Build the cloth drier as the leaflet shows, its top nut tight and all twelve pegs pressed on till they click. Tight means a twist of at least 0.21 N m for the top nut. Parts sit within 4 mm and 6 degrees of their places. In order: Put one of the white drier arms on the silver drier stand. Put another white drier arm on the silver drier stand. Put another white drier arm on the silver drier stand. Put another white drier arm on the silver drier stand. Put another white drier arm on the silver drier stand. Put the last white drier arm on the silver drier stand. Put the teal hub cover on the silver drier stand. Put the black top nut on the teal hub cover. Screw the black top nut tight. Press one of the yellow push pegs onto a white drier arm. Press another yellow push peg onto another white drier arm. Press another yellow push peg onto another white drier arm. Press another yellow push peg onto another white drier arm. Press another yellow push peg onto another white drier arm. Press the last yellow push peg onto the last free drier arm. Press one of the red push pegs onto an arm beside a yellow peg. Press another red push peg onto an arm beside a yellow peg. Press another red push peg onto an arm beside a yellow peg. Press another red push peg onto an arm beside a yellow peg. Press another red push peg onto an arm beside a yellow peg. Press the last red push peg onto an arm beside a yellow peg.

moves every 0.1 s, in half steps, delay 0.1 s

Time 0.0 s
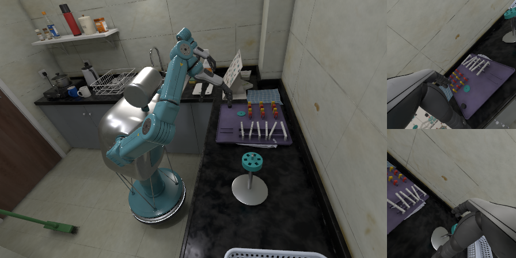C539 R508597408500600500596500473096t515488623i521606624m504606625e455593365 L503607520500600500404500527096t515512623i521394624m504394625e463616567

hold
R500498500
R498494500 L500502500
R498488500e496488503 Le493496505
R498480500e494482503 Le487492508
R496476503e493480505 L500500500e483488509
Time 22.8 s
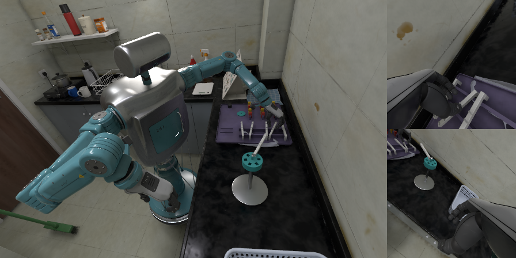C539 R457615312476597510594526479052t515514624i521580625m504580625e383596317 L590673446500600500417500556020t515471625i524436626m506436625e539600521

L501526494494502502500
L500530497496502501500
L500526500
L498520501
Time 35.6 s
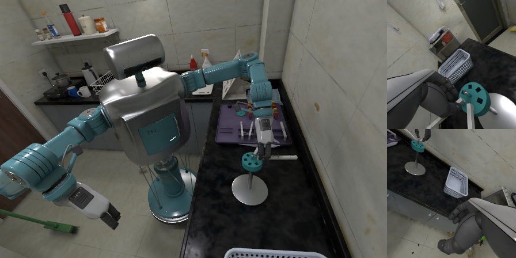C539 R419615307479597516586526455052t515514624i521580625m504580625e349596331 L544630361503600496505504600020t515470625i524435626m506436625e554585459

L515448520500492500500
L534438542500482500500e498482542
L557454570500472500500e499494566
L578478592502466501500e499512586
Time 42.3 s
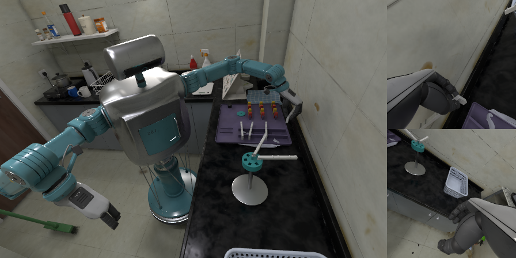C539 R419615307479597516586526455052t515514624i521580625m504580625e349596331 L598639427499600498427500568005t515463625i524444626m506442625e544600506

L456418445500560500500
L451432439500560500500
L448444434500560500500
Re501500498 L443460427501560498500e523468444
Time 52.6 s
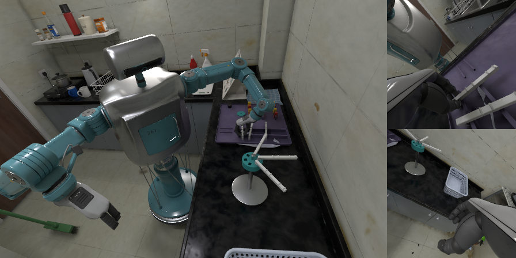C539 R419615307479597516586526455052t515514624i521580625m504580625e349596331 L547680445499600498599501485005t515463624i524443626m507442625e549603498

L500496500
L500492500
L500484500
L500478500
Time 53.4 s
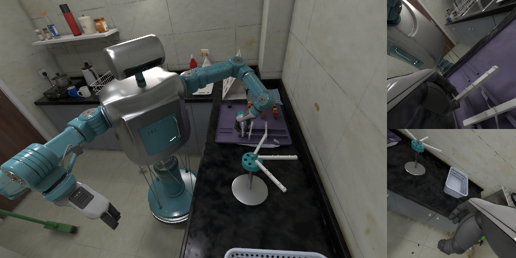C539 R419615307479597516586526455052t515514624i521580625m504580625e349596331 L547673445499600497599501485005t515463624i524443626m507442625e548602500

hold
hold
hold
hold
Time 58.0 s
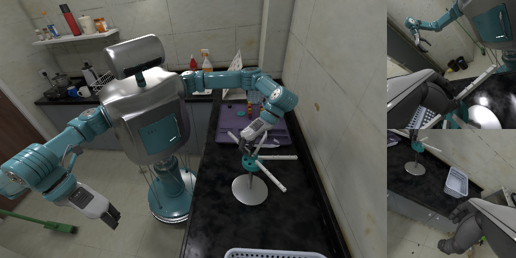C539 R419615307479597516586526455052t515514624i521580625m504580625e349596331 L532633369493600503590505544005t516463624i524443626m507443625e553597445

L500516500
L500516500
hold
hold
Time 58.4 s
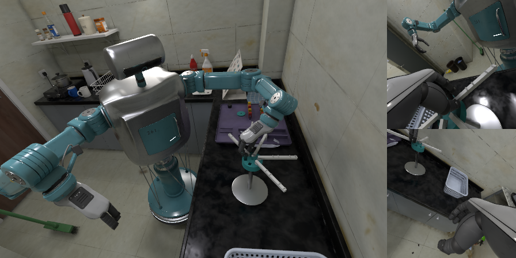C539 R419615307479597516586526455052t515514624i521580625m504580625e349596331 L532636370492600502591506542005t516463624i524443626m507443625e553598445

hold
Lt500495499i499503499m500503499
L500498500t499500500i500501500m500501500
L500496500t500501500i500499500m500499500
L500496500t500501500i500498500m500498500
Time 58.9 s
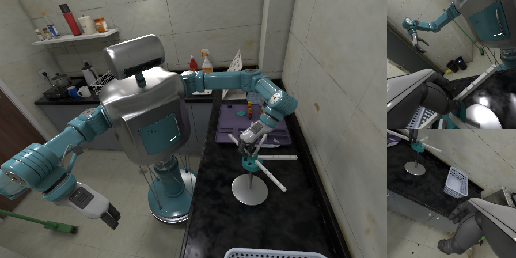C539 R419615307479597516586526455052t515514624i521580625m504580625e349596331 L532636370492600502590506542007t516465625i525443626m507442626e553598445

L500494500t501502500i500497500m500497500
L500490500t500502500i500497500m500497500
L500482500t500505500i500494500m500495500
L500474500
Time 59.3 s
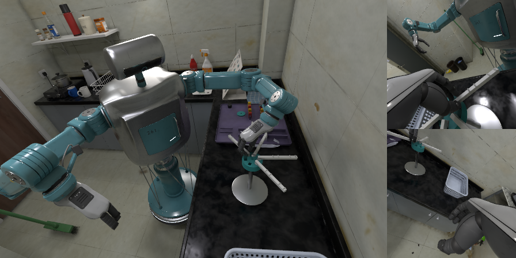C539 R419615307479597516586526455052t515514624i521580625m504580625e349596331 L532634370492600502590506542012t516467625i525440626m507439625e553598445

L500466500t499503500
L502462501
L504456511500504500500
L510450526500508500500e501474511
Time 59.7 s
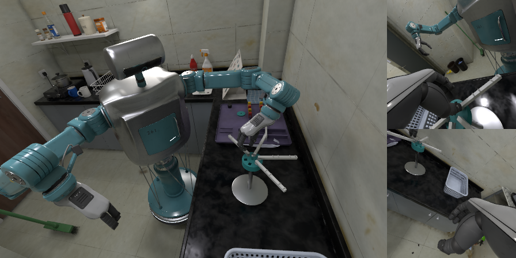C539 R419615307479597516586526455052t515514624i521580625m504580625e349596331 L533626370492600502591506542020t516470625i525435626m507436625e553595444

L520458546498512499500
L524470560500516497500
L525486565501518498500
L523496558501518498500
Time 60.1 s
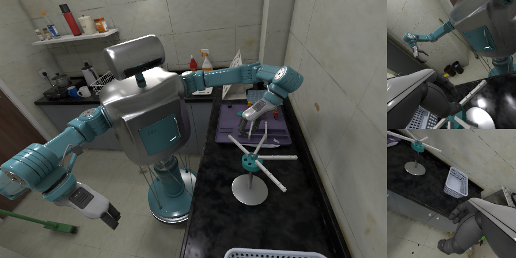C539 R419615307479597516586526455052t515514624i521580625m504580625e349596330 L537618380494600502594505533020t515470625i525435626m507436625e554591449

L514500534
L504500511
hold
hold
B499501500
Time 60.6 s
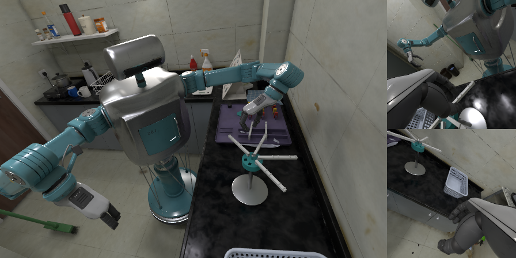C539 R419615307479597516586526455052t515514624i521580625m504580625e349596330 L539618387495600502596505527020t515470625i525435626m507436625e555592454

B493507500
B483517500
B473528500
B467534500
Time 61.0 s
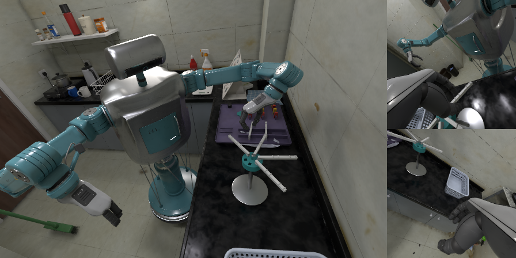C539 R421616313479596516586526455052t515514624i521580625m504580625e351596340 L541618393495600503596504527020t515470625i525435626m507436625e557592463

B466535500
B470531500
B478522500
B490510500
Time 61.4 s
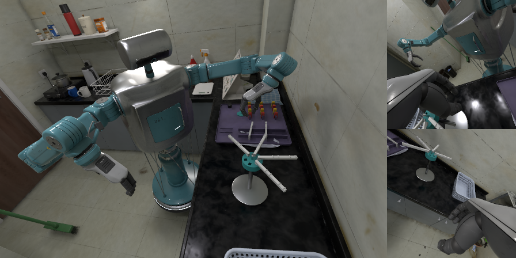C539 R425615332479597515586526455052t515514624i521580625m504580625e355596355 L545618412495600503596505527020t515470625i525435626m507436625e561592479

hold
hold
hold
hold
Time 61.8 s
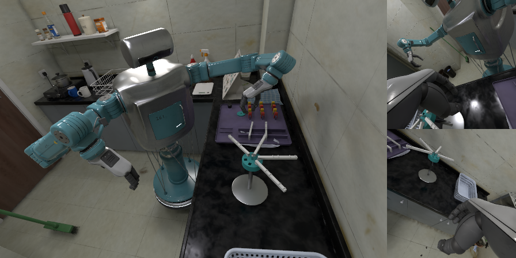C539 R426616335479597516585526455052t515514624i521580625m504580625e355596359 L546618415495600503596505527020t515470625i525435626m507436625e561592483

hold
hold
hold
hold
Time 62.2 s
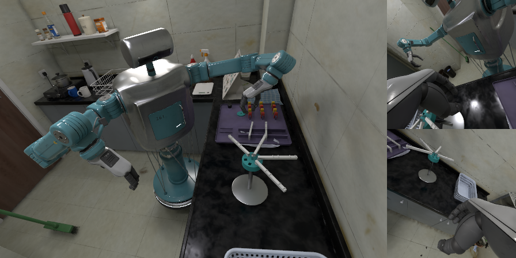C539 R426615335479597516586526455052t515514624i521580625m504580625e355596359 L546618415495600503596505527020t515470625i525435626m507436625e561592482

L510500526500504500500
L522504556500510500500
L531522577498520499500
L533548584500528497500
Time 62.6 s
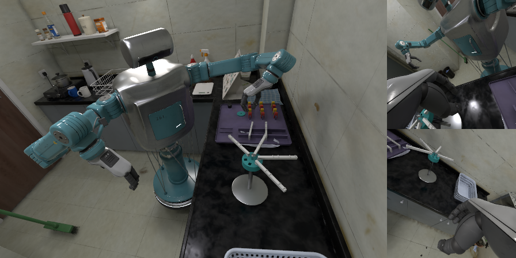C539 R426615335479597516586526455052t515514624i521580625m504580625e356596359 L548619421495600503597504523020t515470625i525435626m507436625e562593487

L529580576500534497500
L525606565498540496500e499530543
L519622550497542498500e499530527
L513624538498542499500e499532512
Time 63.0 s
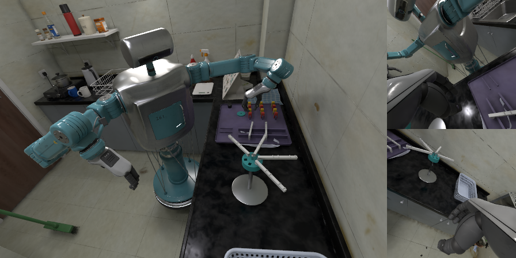C539 R426615335479597516586526455052t515514624i521580625m504580625e355596359 L554635437498600502600502499020t515470625i525435626m507436625e562599498

L510616526500536497500
L506602515498530496500
L503586510497524498500
L501572506498518499500
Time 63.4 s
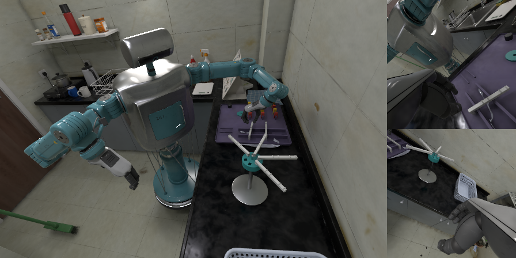C539 R426615335479597516586526455052t515514624i521580625m504580625e356596359 L557660443499600501596501472020t515470625i525435626m507436625e562606499

L502556504498512499500
L502540501
L500520500
hold
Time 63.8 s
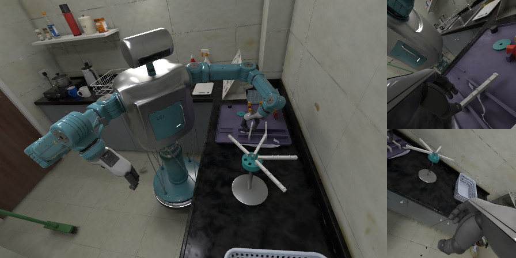C539 R426615335479597516586526455052t515514624i521580625m504580625e356596359 L557673444500600500593500463020t515470625i525435626m507436625e562610497

hold
hold
hold
L500512497497500500500
L500524497496500502500
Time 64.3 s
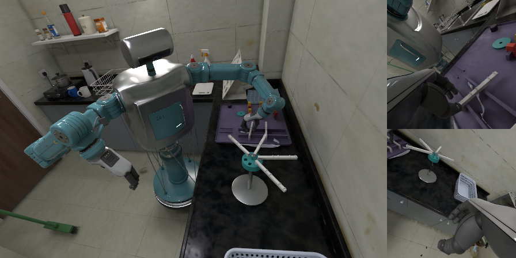C539 R426615335479597516586526455052t515514624i521580625m504580625e356596359 L557674444500600499593500463020t515470625i525435626m507436625e562611497

L498528499
L500526500
L500520500
L500512500
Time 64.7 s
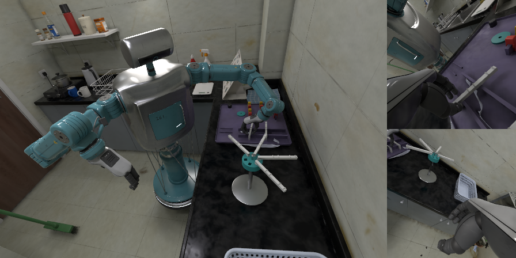C539 R426615335479597516586526455052t515514624i521580625m504580625e356596359 L557679444499600498593500463020t515470625i525435626m507436625e561613497

hold
L500502500
Lt500495500i499506500m500503500
Lt500493500i499508500m500505500
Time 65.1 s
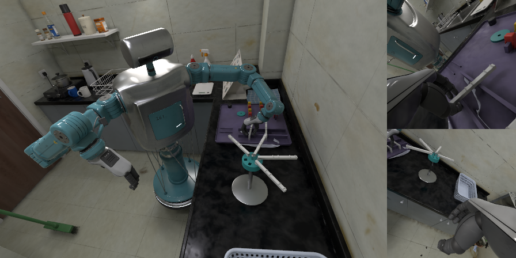C539 R426615335479597516586526455052t515514624i521580625m504580625e356596359 L557680444499600498593500463020t515470625i525435626m507436625e561613496

Li499508499m500505500
Lt500494500i500508499m500506500
Lt500498500m500506500
Lt500498499i500502499m499501499
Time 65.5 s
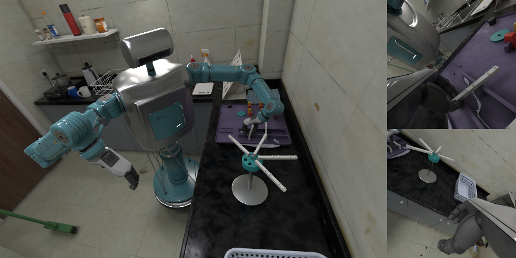C539 R426615335479597516586526455052t515514624i521580625m504580625e356596359 L557680444499600498593500463007t515465625i524444626m507442626e561613496

Lt500493498i499503499m499501499
Lt501488496i499504498m499502498
Lt501486496i499505498m500505498
Lt502488496i499506498
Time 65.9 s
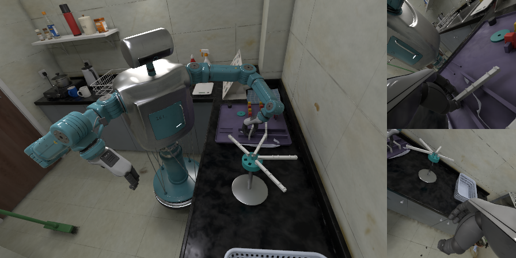C539 R426615335479597516586526455052t515514624i521580625m504580625e356596359 L557680444499600498593500463006t515464625i524444626m506442625e561613496

hold
Li498507498
hold
L498496499e502490501
